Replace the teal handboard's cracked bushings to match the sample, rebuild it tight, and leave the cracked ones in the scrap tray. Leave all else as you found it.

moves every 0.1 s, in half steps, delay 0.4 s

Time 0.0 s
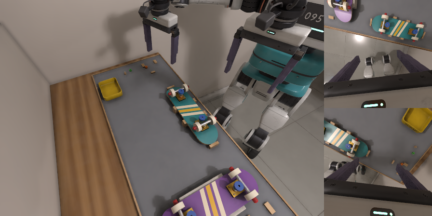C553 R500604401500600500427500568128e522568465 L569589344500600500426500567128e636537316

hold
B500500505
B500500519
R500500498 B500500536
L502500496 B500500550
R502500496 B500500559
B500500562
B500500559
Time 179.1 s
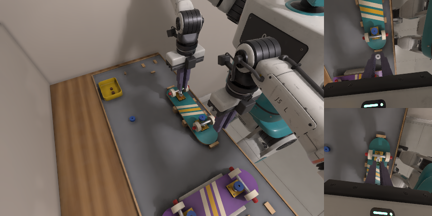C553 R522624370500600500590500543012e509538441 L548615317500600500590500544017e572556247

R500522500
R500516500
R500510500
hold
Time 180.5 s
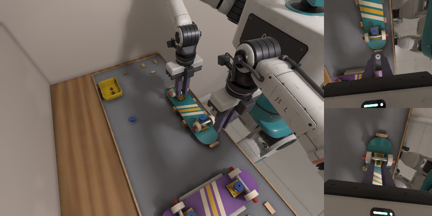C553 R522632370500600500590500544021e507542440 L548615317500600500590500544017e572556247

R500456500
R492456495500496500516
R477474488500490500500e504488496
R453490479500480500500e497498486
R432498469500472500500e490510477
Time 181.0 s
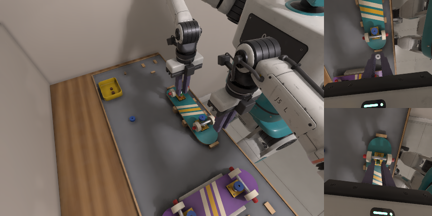C553 R522628370500600500590500544021e508539442 L548615317500600500590500544017e572556247

R416504464500468500500e484520465 L498500504
R407508459500466500500e483522457 L493500512
R403512457500466502500e483522453 L486500527
R403514457500466502500e486522449 L479500543
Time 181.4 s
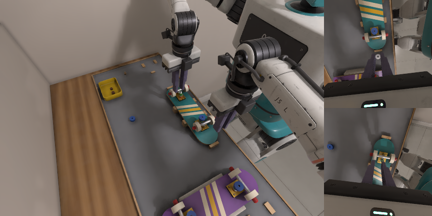C553 R514622367500600500584500554037e508539439 L548615317500600500590500544017e572556247

R405518457500466502500 L472498560
R405524457500466502500 L465498574e445484564
R413528460498466502500 L460500581
R426534467498466502500 L460500585502502502500
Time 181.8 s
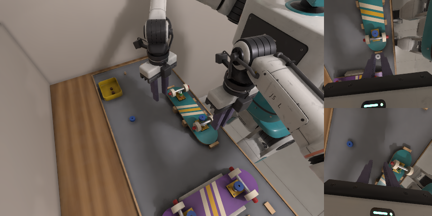C553 R494624357501600500568499573037e504544429 L546615322500600500590500544017e566555252

R446534476500470504500 L460502585
R469528486500478504500 L460504585
R488518495500486502500 L460504585
R496508500 L460506585
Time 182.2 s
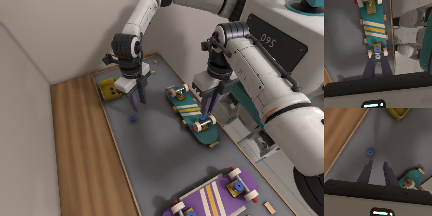C553 R474630348501600500547499588037e502552415 L538615338501600500590500544017e554553268

L462510578
L467512564
L477514546e493500544
L486514527
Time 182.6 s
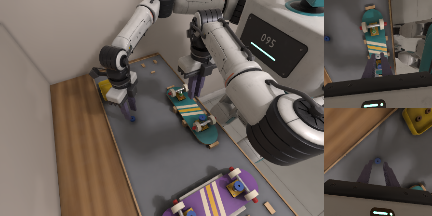C553 R469635346501600501533499594037e502555412 L529616357501600500590500543017e546553287

L493510512
hold
hold
hold
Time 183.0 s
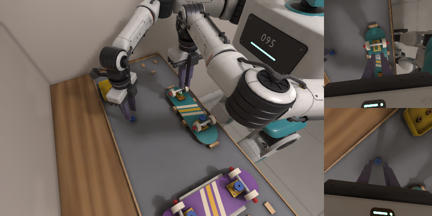C553 R468635346500600501533499594037e502555412 L522619370500600500590500543017e543554298

R500510500 L498508500
R500520498 L498518500
R500532498 L496530500
R500538500 L496538500
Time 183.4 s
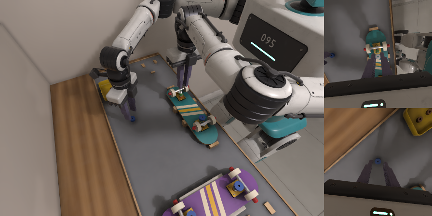C553 R468635346500600500533499594037e502555412 L522619371500600500590500543017e543554298

R500534500 L498532500
R500520500 L500522500
R502508500 L500518500
L500516500
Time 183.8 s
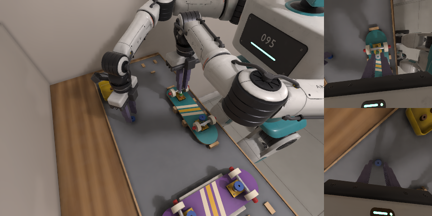C553 R469642346500600501533499594037e502559411 L521626371500600500590500543017e543558299

R500502500 L500514500
L500514500
hold
hold
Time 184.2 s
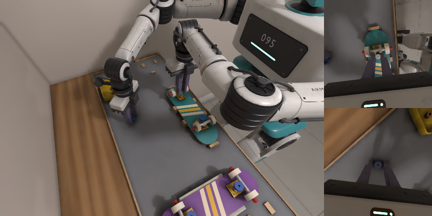C553 R469644346500600501533499594037e501560411 L521630371500600500590500543017e543560298

R500498500498498502463 L500500500
hold
R498500500500500500500
hold
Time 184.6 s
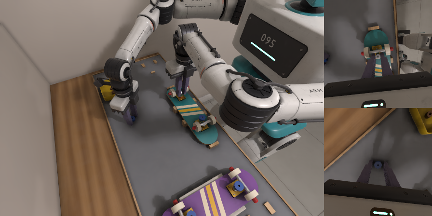C553 R469644346500600500533499594037e501560411 L521632371500600500590500543017e543561298

hold
hold
hold
hold
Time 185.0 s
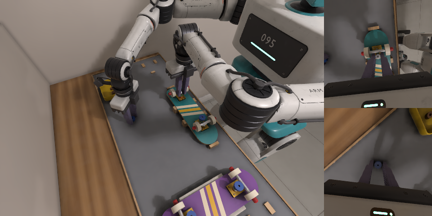C553 R468644346500600500532500595024e501560411 L521632371500600500590500543017e543561298

L500500500500500500515
L500500500500500500507
hold
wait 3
L500494500
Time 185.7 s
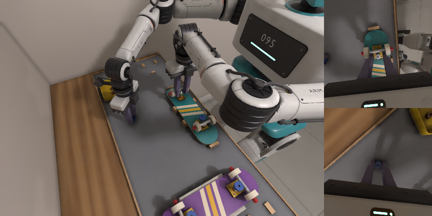C553 R468644346500600500532500595024e501560411 L521632371500600500590500543031e543561298

L500484500
L500470500498500500540
L500454500498500500540
L505448490500500500540
